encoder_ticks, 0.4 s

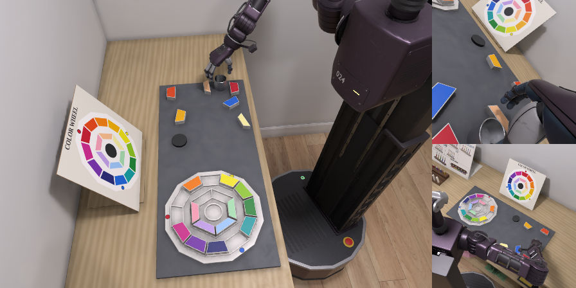R joints 70 108 -116 121 30 -17 53, 284 -416 82, 1 0 -100, 100 1 1, 64, tips 12 1 105, 20 78 105, 5 77 105, -8 33 55, -18 33 50. Torso joints 734. Base. Camera 661 407 893, -23 -54 -81, -91 41 -2
2846,3281,733,3421,2385,1856,2650,64,12,1,105,20,78,105,5,77,105,-8,33,55,-18,33,50,734,0,0,2048

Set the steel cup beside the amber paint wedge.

2849,3276,711,3395,2374,1879,2650,64,12,1,105,20,78,105,5,77,105,-8,33,55,-18,33,50,735,0,0,2048
